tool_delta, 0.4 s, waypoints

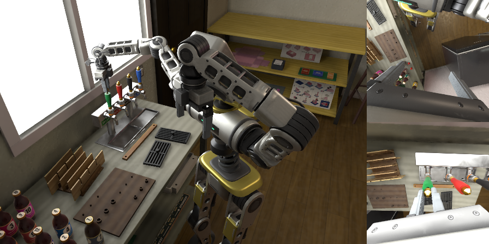R -409 764 1340, 0 100 0, 19 0 98, 18. L 19 481 651, 0 100 0, 57 0 -82, 110. Base. Camera 1124, -1 59 81, 100 1 0

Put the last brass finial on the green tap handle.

R500500513500500500482 L500500500 B500500500
